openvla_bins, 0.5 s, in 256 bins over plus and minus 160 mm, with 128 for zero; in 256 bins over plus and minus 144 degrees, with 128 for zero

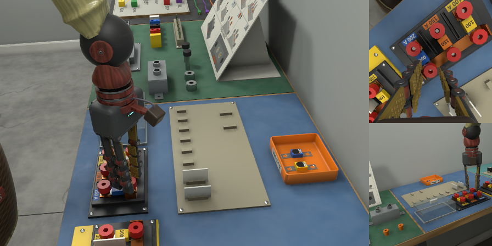R -108 101 774, 4 82 57, 49 -51 70, 31. Camera 583, -4 -82 -57

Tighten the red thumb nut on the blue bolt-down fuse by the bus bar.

128 129 128 128 128 128 38
